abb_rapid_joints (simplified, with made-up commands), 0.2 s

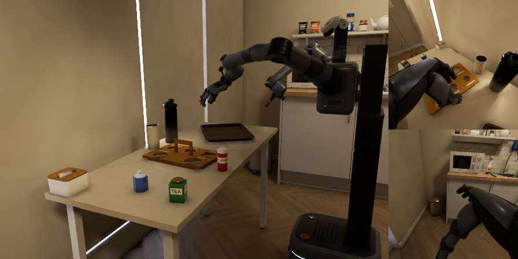R joints 111 80 -126 121 -129 97 -5, 488 -396 918, 53 -34 -78, -24 -94 25, 96, tips 17 -36 107, 32 130 106, 6 131 108, -20 131 104. L joints 112 78 -109 97 -110 69 -53, 651 299 1011, 45 -17 -88, -32 -95 2, 40, tips 17 -18 123, 26 -76 124, 6 -75 124, -13 -40 66. Torso joints 579. Base. Camera -86 1795 1269, 47 -85 -24, -88 -47 -3
T_ROB_R: MoveAbsJ [110.5,80.0,-126.1,121.2,-128.6,97.3,-4.6], v10, fine, tool0;
T_ROB_R: g_MoveTo 96.0;
T_ROB_R: Set_thumb [17.1,-35.9,106.9];
T_ROB_R: Set_index [31.8,129.6,106.4];
T_ROB_R: Set_middle [5.6,131.1,107.6];
T_ROB_R: Set_ring [-20.5,130.6,103.8];
T_ROB_L: MoveAbsJ [111.7,78.1,-109.2,96.5,-110.5,68.6,-53.4], v10, fine, tool0;
T_ROB_L: g_MoveTo 40.4;
T_ROB_L: Set_thumb [16.9,-18.5,123.2];
T_ROB_L: Set_index [26.2,-76.0,124.3];
T_ROB_L: Set_middle [5.6,-74.7,124.3];
T_ROB_L: Set_ring [-13.1,-40.4,65.6];
Set_torso [578.6];
Set_base [0.0,0.0,0.0];

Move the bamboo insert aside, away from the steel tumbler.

T_ROB_R: MoveAbsJ [110.4,80.0,-126.1,121.1,-128.6,97.3,-4.6], v10, fine, tool0;
T_ROB_R: g_MoveTo 95.6;
T_ROB_R: Set_thumb [17.1,-36.8,105.8];
T_ROB_R: Set_index [32.1,129.5,106.4];
T_ROB_R: Set_middle [5.6,130.6,108.0];
T_ROB_R: Set_ring [-20.9,131.1,103.5];
T_ROB_L: MoveAbsJ [107.0,77.6,-110.7,89.6,-111.1,65.9,-55.4], v400, fine, tool0;
T_ROB_L: g_MoveTo 44.5;
T_ROB_L: Set_thumb [16.9,-15.9,123.6];
T_ROB_L: Set_index [26.4,-77.0,124.8];
T_ROB_L: Set_middle [5.6,-76.7,124.8];
T_ROB_L: Set_ring [-13.1,-40.2,67.2];
